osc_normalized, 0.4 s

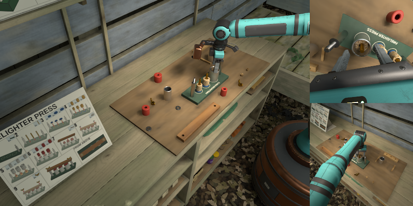R 712 43 116, 0 0 -100, -35 94 0, 68. Camera 513 1213 960, 31 -64 -70, -90 -44 0

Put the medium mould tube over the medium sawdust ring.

[0.125, -0.396, 0.202, -0.004, 0.007, -0.315, -0.11]
